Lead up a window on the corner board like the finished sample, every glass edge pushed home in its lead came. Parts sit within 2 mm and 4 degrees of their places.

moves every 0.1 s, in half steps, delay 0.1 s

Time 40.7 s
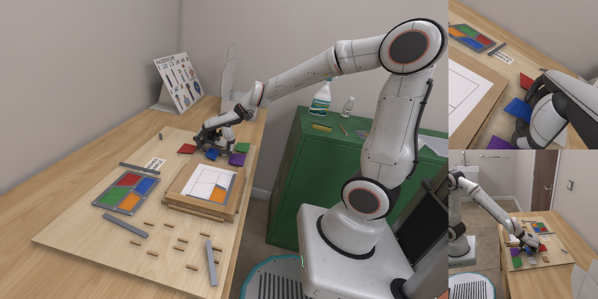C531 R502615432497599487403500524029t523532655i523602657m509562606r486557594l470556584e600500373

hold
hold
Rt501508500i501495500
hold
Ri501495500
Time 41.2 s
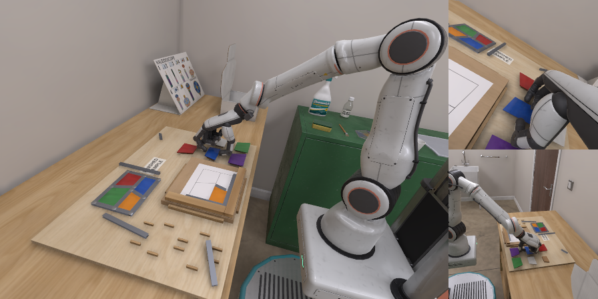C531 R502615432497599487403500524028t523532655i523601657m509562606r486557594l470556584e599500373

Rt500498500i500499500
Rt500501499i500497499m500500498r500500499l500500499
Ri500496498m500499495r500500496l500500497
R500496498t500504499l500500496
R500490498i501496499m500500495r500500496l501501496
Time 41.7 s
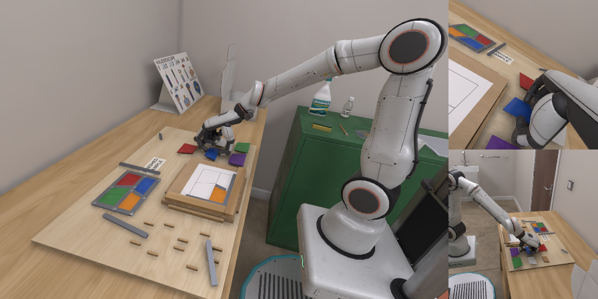C531 R502615432497599487403500524021t524537655i524597656m509562603r486557592l470556583e599500373

R500484500t500505499i501495499m500500495r500500496l501501496
R502480500t500506498m500500496r500500496l501501497
R502478500i501494498m500500496r500501496l500501497
R500476500m501500496r500501496l500501497
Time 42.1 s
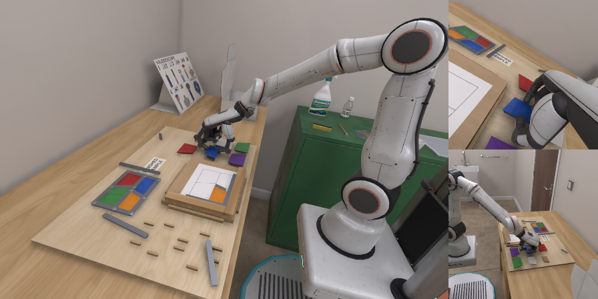C531 R502613432497599487403500524021t524537655i524596656m509561597r486557587l470557578e600499372

R500480500m501500496r499501496l500501497
Rm500501496r499501497l500501497
hold
Rm500502498r500502498l500501498
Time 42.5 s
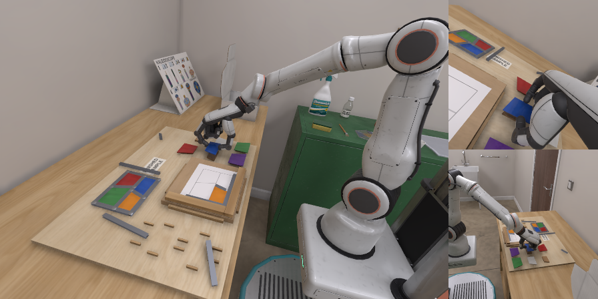C531 R502609432497599487403500524021t524537655i524596656m509562591r486558582l469558574e602499371

hold
R503494492
R502486478r499502499
R503480454
R507482424
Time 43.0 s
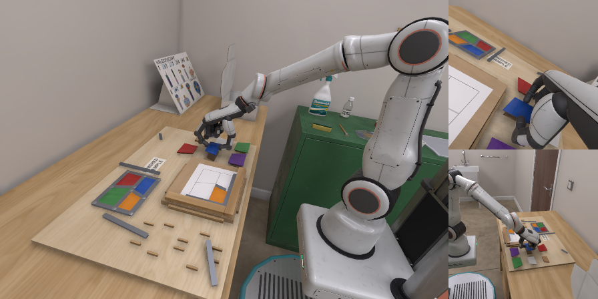C531 R503608430497599487403500524022t524537655i524596656m509564590r486560580l469559572e603499370

R507490402
R508498394498500500500
R507508400
R508518412
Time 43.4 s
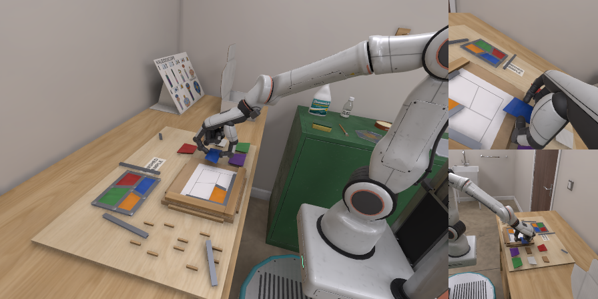C531 R504606411497599487403500525022t524537655i524596656m509564590r485561580l469559572e613498360

R506522430
R503520456
R501518476
R501516490
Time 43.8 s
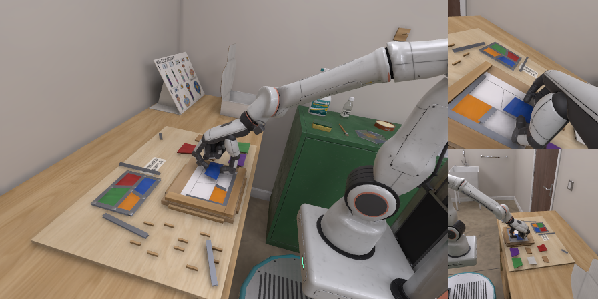C531 R505610396497599487403500525022t524537655i524596656m509564590r485561580l469559572e619499356

R500510500
hold
hold
R502500500
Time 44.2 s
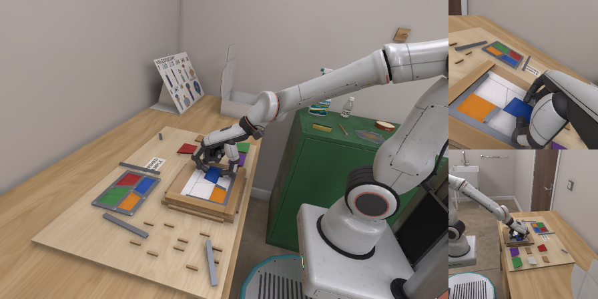C531 R505612395497599487403500524022t524537655i524596656m509564590r485561580l469559572e619498357

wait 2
Rt501505499i501496499
Rt500502500i500498500
Rt500499500i500501500
Rt500498500
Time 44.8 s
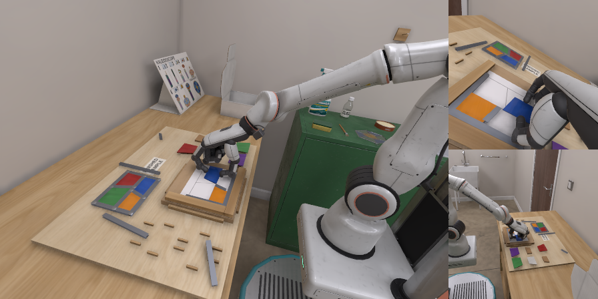C531 R505612395497599486403500524022t524537655i524597657m509564590r485561580l469559572e619498357

Rt500497500i500502500
Rt499496500i499503500
Rt499495501i499504500
Ri499504500
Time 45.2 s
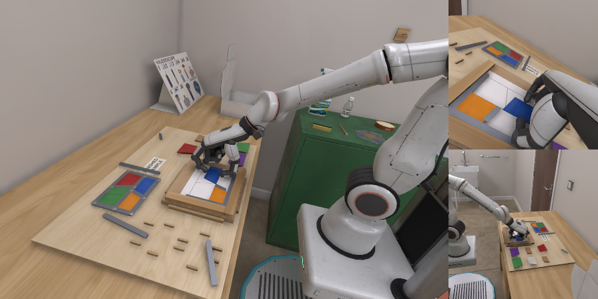C531 R505612395497599487403500524026t524534654i524599656m509564590r485561580l469559572e619498357

Ri500503500
Rt499497500i501500500r501500500l499500500
R500500498t500497500
R498496498501500490500t500498500i500499500
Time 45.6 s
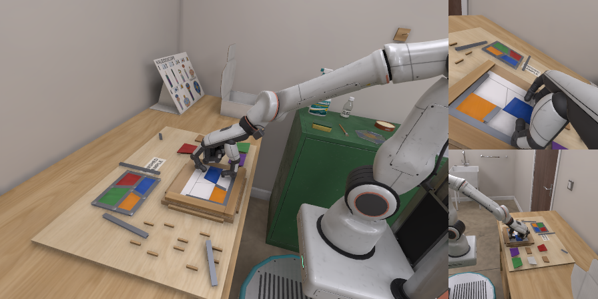C531 R505612395497599487403501524030t523532655i524602657m509564590r486561580l468559572e619498357

R496494498504498480500
R494492497507498477500t500501500m500500502r500499501l501499501
R496492498507498475500m500499506r499499502l501500503
R496492500507498475500m500498506r499499502l501500504
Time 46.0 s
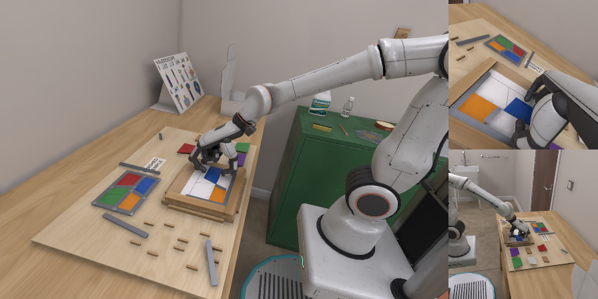C531 R505611395511599490404513524030t523531655i524601656m509564591r486560580l468559572e616498359

R498494500507496477500t500501500m500499507r499499503l501500504
R508496497504498484500m500499507r500496505l502497507
R519498494r501496505
R525500493r500498504
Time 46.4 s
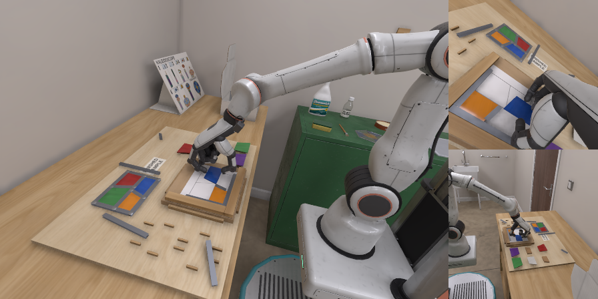C531 R507610395525597494406526523028t523532655i524601656m509562601r486557586l469557579e611498361

R525500495r500500502
R525500495i499500500r500501502l500500501
R525500495r500501502
R525500495
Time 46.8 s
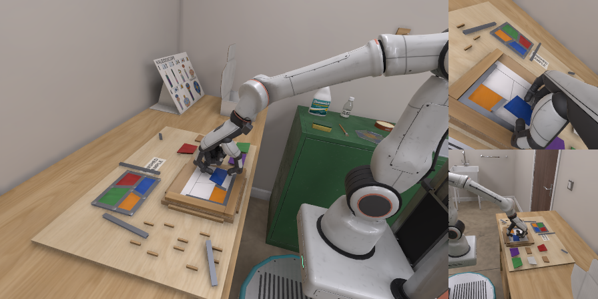C531 R511610394525597494406526523028t523532655i523601656m509561602r486556589l470556582e615498359

R523500497
R519500496
R512500497
R510500497
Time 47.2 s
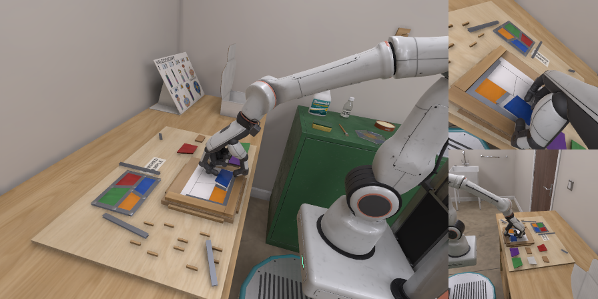C531 R516610392525597494406526523028t523532655i523601656m509561602r486557590l469556582e620499357

R510500499
R508500499
R504498500
R499492506i500499500
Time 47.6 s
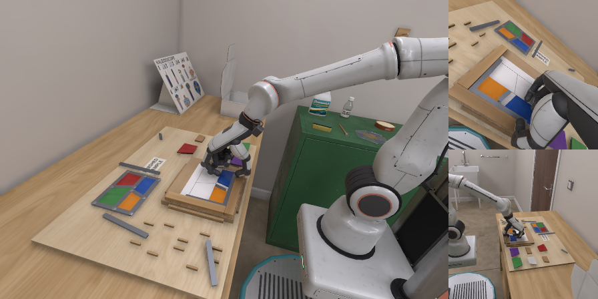C531 R518610392525597494406526523029t523532655i523602656m509561602r486557590l469556582e621499357

R502486518
R528488539m499500501r500500501
R552492556m499500502r500500502l501500501
R551500546m500500503r500500503l501500502
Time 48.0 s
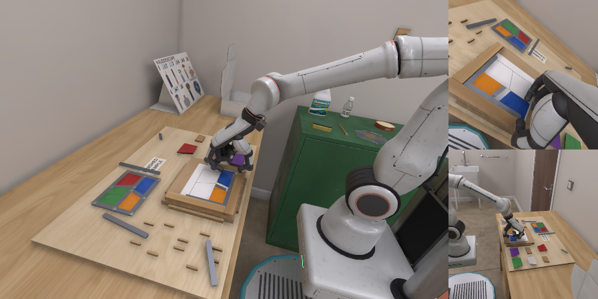C531 R521608398525597493406526523028t523532655i523601656m509561602r486557591l469556582e622499356

R533506526
R515510510
R506512501
R501508488
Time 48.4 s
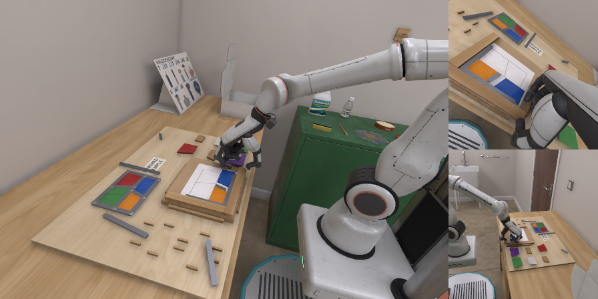C531 R527609403525597493406526523028t523532655i523601656m509561605r486557593l470556584e624499353

R498502480
R497500477
R496500479
R496500481
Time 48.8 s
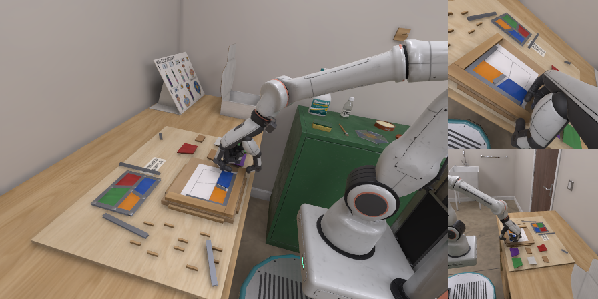C531 R527610399525597493406526523028t523532655i523601656m509561605r486557593l470556584e625500352

R498500486
R497500488
R499500492i500501500
R499500494
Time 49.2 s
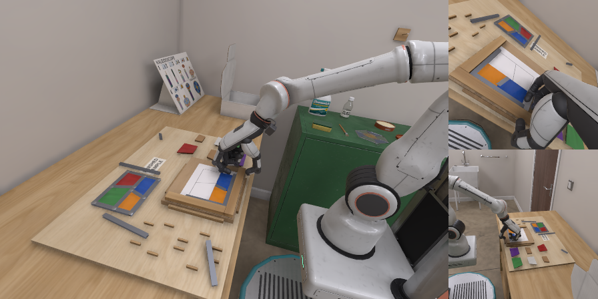C531 R526610396525597494406526523028t523532655i523601656m509561605r486557593l470556584e627500353

hold
R500496500
R502488504
R503478508
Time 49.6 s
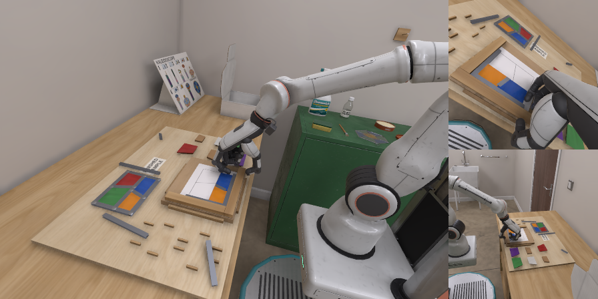C531 R526609396525597493406526524028t523532655i523602656m509561605r486557593l470556584e627500353

R503474508
R502482504
Ri500499500
hold
